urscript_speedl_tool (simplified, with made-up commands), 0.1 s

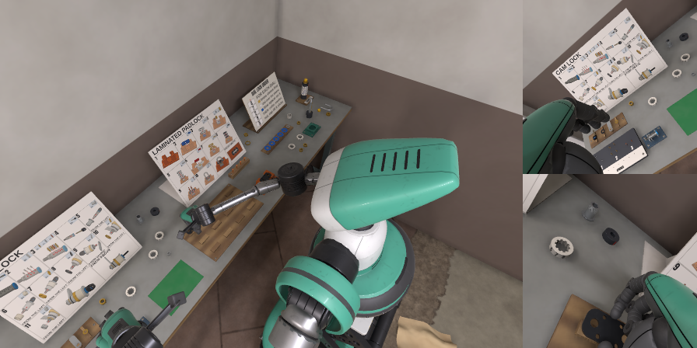R -283 1088 617, 0 100 2, -75 -1 66, 15, tips 17 25 107, 18 66 108, 7 43 67, -9 40 59, -21 40 54. L -276 746 156, 0 100 0, 82 0 -57, 96, tips 15 12 123, 21 -106 124, 4 -106 125, -13 -107 122, -28 -104 102. Base. Camera 1127, 0 77 64, 100 0 0

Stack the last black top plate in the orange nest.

right: speedl(in_tool([-0.187, -0.017, -0.044, 0.00, 0.00, 0.00]), a=5)
right: rq_move(254)
right: set_thumb([0.000, 0.000, 0.000])
right: set_index([0.000, 0.000, 0.000])
right: set_middle([0.000, 0.000, 0.000])
right: set_ring([0.000, 0.000, 0.000])
right: set_little([0.000, 0.000, 0.000])
left: speedl(in_tool([0.000, 0.000, 0.000, 0.00, 0.00, 0.00]), a=5)
left: rq_move(0)
left: set_thumb([0.000, 0.000, 0.000])
left: set_index([0.000, 0.000, 0.000])
left: set_middle([0.000, 0.000, 0.000])
left: set_ring([0.000, 0.000, 0.000])
left: set_little([0.000, 0.000, 0.000])
set_base([0.000, 0.000, 0.00])
